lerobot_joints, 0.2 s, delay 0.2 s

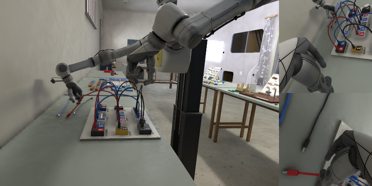R joints 68 16 -70 30 -83 97 -49, 635 -6 85, -24 67 -71, -52 -70 -49, 12, tips 16 31 122, 18 71 123, 7 47 80, -11 43 72. L joints 80 135 -116 113 -35 47 94, 312 540 303, 0 0 -100, -71 70 0, 12, tips 16 -30 122, 18 -71 124, 7 -47 80, -11 -43 71. Torso joints 863. Base. Camera 418 1174 400, -16 -97 -20, -99 15 5
{"right_j1.pos": 68.4, "right_j2.pos": 15.6, "right_j3.pos": -70.4, "right_j4.pos": 29.9, "right_j5.pos": -83.4, "right_j6.pos": 96.8, "right_j7.pos": -49.3, "right_grip.pos": 12, "right_thumb_x.pos": 16.4, "right_thumb_y.pos": 30.7, "right_thumb_z.pos": 121.9, "right_index_x.pos": 17.9, "right_index_y.pos": 71.0, "right_index_z.pos": 123.4, "right_middle_x.pos": 7.1, "right_middle_y.pos": 46.7, "right_middle_z.pos": 79.8, "right_ring_x.pos": -11.0, "right_ring_y.pos": 43.1, "right_ring_z.pos": 71.6, "left_j1.pos": 80.2, "left_j2.pos": 135.1, "left_j3.pos": -115.6, "left_j4.pos": 112.9, "left_j5.pos": -35.4, "left_j6.pos": 47.2, "left_j7.pos": 93.7, "left_grip.pos": 12, "left_thumb_x.pos": 16.4, "left_thumb_y.pos": -30.4, "left_thumb_z.pos": 122.2, "left_index_x.pos": 17.7, "left_index_y.pos": -71.1, "left_index_z.pos": 123.7, "left_middle_x.pos": 6.8, "left_middle_y.pos": -47.0, "left_middle_z.pos": 79.9, "left_ring_x.pos": -10.8, "left_ring_y.pos": -43.1, "left_ring_z.pos": 71.1, "t1.pos": 862.8, "forward.pos": 0.0, "left.pos": 0.0, "turn_left.pos": 0.0}

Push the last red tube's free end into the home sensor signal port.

{"right_j1.pos": 70.9, "right_j2.pos": 11.7, "right_j3.pos": -74.2, "right_j4.pos": 28.5, "right_j5.pos": -90.1, "right_j6.pos": 86.4, "right_j7.pos": -58.3, "right_grip.pos": 12, "right_thumb_x.pos": 16.5, "right_thumb_y.pos": 30.4, "right_thumb_z.pos": 121.8, "right_index_x.pos": 17.6, "right_index_y.pos": 71.1, "right_index_z.pos": 123.3, "right_middle_x.pos": 7.0, "right_middle_y.pos": 46.6, "right_middle_z.pos": 79.3, "right_ring_x.pos": -11.0, "right_ring_y.pos": 43.9, "right_ring_z.pos": 71.1, "left_j1.pos": 80.2, "left_j2.pos": 135.1, "left_j3.pos": -115.6, "left_j4.pos": 112.9, "left_j5.pos": -35.4, "left_j6.pos": 47.2, "left_j7.pos": 93.7, "left_grip.pos": 12, "left_thumb_x.pos": 16.9, "left_thumb_y.pos": -30.3, "left_thumb_z.pos": 121.8, "left_index_x.pos": 17.5, "left_index_y.pos": -71.4, "left_index_z.pos": 123.5, "left_middle_x.pos": 6.8, "left_middle_y.pos": -47.1, "left_middle_z.pos": 80.2, "left_ring_x.pos": -10.8, "left_ring_y.pos": -43.5, "left_ring_z.pos": 70.6, "t1.pos": 862.7, "forward.pos": -0.1, "left.pos": 0.0, "turn_left.pos": 0.0}
